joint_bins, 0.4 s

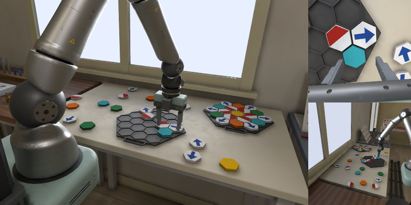R joints 28 27 -2 122 2 31 -29, 409 -206 896, 0 0 -100, -4 -100 0, 68. Torso joints 535. Base. Camera -302 -412 1295, 86 33 -39, 37 -93 3

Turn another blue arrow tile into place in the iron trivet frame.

157 144 122 99 134 140 111 157 128 128 128 128
